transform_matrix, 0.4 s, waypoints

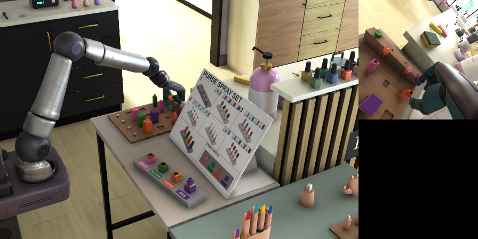R 662 157 98, 2 -9 -100, 98 17 0, 17, tips 15 24 125, 15 69 125, 7 44 74, -10 40 66, -21 39 60. Base. Camera -84 -1344 1033, 39 76 -51, 89 -45 1
matrix: -0.173 0.985 0.017 0.662 0.980 0.173 -0.093 0.157 -0.095 0.001 -0.996 0.098; gripper: 0.017; thumb: 0.015 0.024 0.125; index: 0.015 0.069 0.125; middle: 0.007 0.044 0.074; ring: -0.010 0.040 0.066; little: -0.021 0.039 0.060
base: 0.000 0.000 0.000

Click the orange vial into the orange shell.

matrix: -0.165 0.986 0.011 0.661 0.981 0.165 -0.100 0.156 -0.101 -0.006 -0.995 0.065; index: 0.015 0.069 0.126; middle: 0.007 0.044 0.075; ring: -0.010 0.041 0.066; little: -0.022 0.039 0.059
